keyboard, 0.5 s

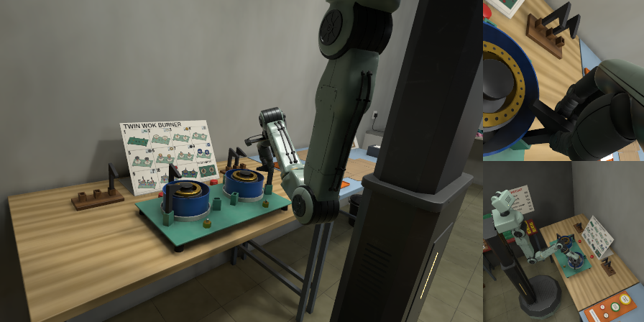R 154 351 1061, 36 93 9, -20 -2 98, 6, tips 20 44 148, 31 69 150, 8 69 150, -14 51 67. Base. Camera 503, 3 30 95, 99 -10 0

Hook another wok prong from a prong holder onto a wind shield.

> f1 z3 thumb -3 -26 10 index 2 14 5 middle 1 14 6
